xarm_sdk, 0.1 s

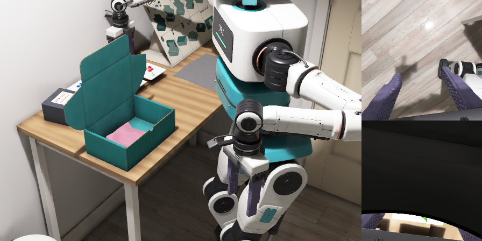R 388 -605 40, 0 0 -100, -71 -70 0, 99. L 209 440 174, 0 0 -100, 26 -97 0, 78. Base. Camera 570 1375 1106, -17 -80 -57, -98 21 0
right.set_servo_cartesian([388.3, -605.5, 39.7, -179.9, 0.0, -45.3])
right.set_gripper_position(660)
left.set_servo_cartesian([208.7, 439.5, 173.6, 180.0, 0.1, 15.1])
left.set_gripper_position(520)
base.move(0.0, 0.0, 0.0)

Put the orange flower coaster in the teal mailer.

right.set_servo_cartesian([388.2, -604.5, 48.7, -179.9, -0.1, -45.3])
right.set_gripper_position(588)
base.move(-0.2, 0.0, 0.0)
